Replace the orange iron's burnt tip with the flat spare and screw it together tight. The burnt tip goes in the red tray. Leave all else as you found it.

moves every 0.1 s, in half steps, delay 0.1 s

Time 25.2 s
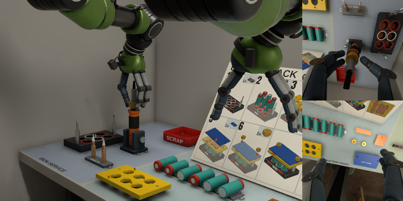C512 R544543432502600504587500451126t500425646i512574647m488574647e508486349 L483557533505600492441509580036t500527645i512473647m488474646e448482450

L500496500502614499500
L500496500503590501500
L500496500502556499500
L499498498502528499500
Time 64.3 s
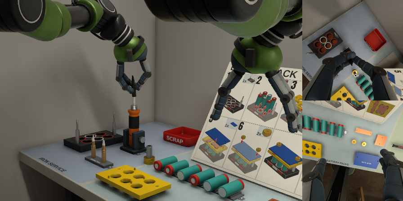C512 R544543432502600504587500451126t500425646i512574647m488574647e508486349 L484544532509592538600490499000t500507644i512499644m488489647e432491429

L498466496i500503499
L499476498i500500501m500528484
hold
Lt500484490i500504498m500529483
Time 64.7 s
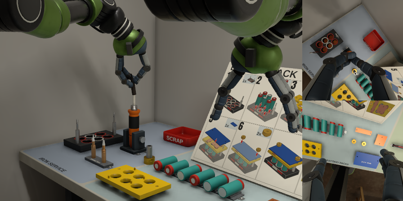C512 R544543431502600504587500451126t500425646i512574647m488574647e508486349 L483540531509592538600490499000t500504643i512499644m488488648e432491429

hold
L502492499t500485491i500511493m500528484
hold
hold
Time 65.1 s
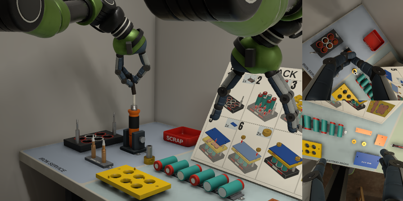C512 R544543432503600504587500451126t500425646i512574647m488574647e508486349 L483540532509592538600490499000t500504643i512500644m488488648e432491429

hold
L503496501500500504500t500489494i500507496m500523487
L505498502496500511500t500492496i500505497m500521489
L507500501493502517500t500494497i500503498m500520490
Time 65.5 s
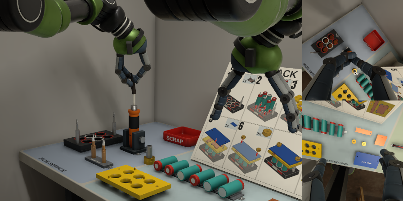C512 R544543432503600504587500451126t500425646i512574647m488574647e508486349 L483540532509592538600491500000t500504643i512500643m488488648e432491429

L507504501492500520500t500494498i500502499m500519491
L507506501494500519500t500495498i500501499m500518491
L504510500494500516500t500496499m500517492
L502512499
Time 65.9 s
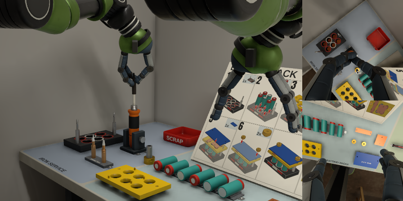C512 R544543432502600504587500451126t500425646i512574647m488574647e508486349 L485540532498594533600502499000t500505643i512500643m488488647e435490433

L501514497t500497499i500500499m500516493
L499512498499500503500m500515493
L499510498
L499508498t500497499
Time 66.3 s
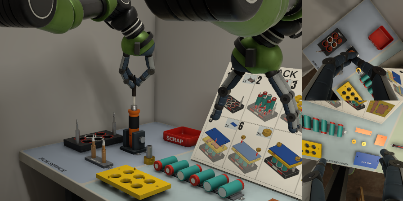C512 R544543432502600504587500451126t500425646i512574647m488574647e508486349 L485542532495595532600505499000t500505643i512499643m488488647e436490435

Lt500498500i500501500
hold
hold
hold
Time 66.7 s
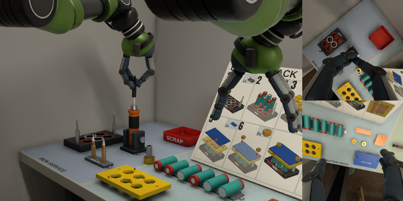C512 R544543432502600504587500451126t500425646i512574647m488574647e508486349 L485542532495595532600506499000t500506644i512500643m488489647e436490435

Lt500498499m500511495
Lt500499500m500504499
Lt500501500i500499500m500499500
Lt500502500i500497500m500498500
Lt500504500i500496500m500496500
Lt500505500i500495500m500496499
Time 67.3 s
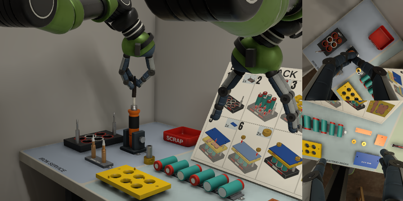C512 R544543432502600504587500451126t500425646i512574647m488574647e508486349 L485542532495595532600506499000t500507643i512499643m488486647e436490435

Lt500510501i500486502m500492499
Lt500510502i500484503m500492500
Li500487503m500497500
hold
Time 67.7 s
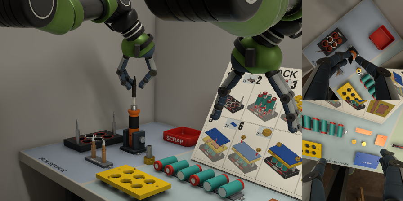C512 R544543432502600504587500451126t500425646i512574647m488574647e508486349 L485543532495595532600506499014t500515644i512488645m488480647e436490435

Lm500502500
Lt500501500
Lt500501500m500501500
L499500498496500500500
L497502499489500501500
L497506499479498502500
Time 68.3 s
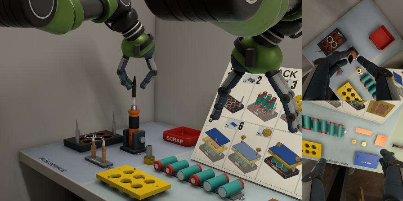C512 R544543432502600504587500451126t500425646i512574647m488574647e508486349 L485543532495595531600506499022t500520645i512482647m488480647e436490435

L497510499469498504500
L497510504464498504500
L497510504462498503500
L496508502470498501500
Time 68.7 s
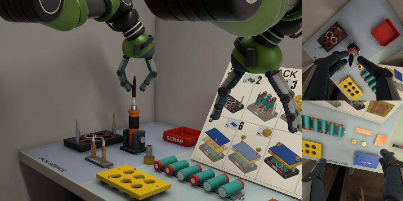C512 R544543432503600504587500451126t500425646i512574647m488574647e508486349 L484545532493598517600507499022t500520645i512482647m488481647e438487443

L497504499479498502500
L498500496487498502500
hold
hold
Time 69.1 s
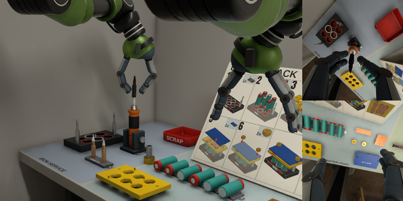C512 R544543432503600504587500451126t500425646i512574647m488574647e508486349 L484546533492600502600508499022t500520645i512482647m488481647e440483451

hold
hold
Lt500496500i500504500m500504500
Lt500495500i500505500m500505500
Lt500495500i500505500m500505500
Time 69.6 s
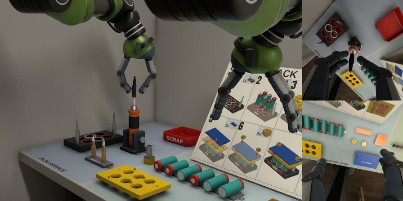C512 R544543432502600504587500451126t500425646i512574647m488574647e508486349 L484546533491600501600509500021t500519645i512482647m488481647e441483451

Lt500495500i500505500m500505500
Lt500495500i500505500m500505500
Lt500495500i500505500m500505500
Lt500495500i500505500m500505500
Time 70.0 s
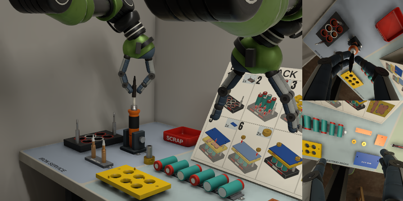C512 R544543432502600504587500451126t500425646i512574647m488574647e508486349 L484546533491600501600509500009t500513646i512488647m488487647e441483451

Lt500499500i500505500m500505500
Li500505500m500506500
L498494496t500497499i500501499m500502499
L498490496t500493497i500502498m500504498
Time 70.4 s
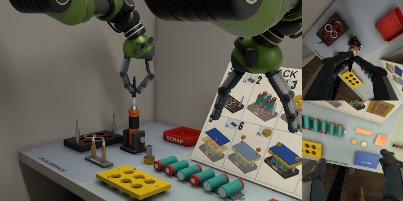C512 R544543432502600504587500451126t500425646i512574647m488574647e508486349 L484546533491600501600509499002t500511646i512493647m488492648e441483451

L498486496t500489495i500504497m500505496
L499484498t500489495i500505498m500506497
L499486498m500507497
L499488498500500500500i500505498
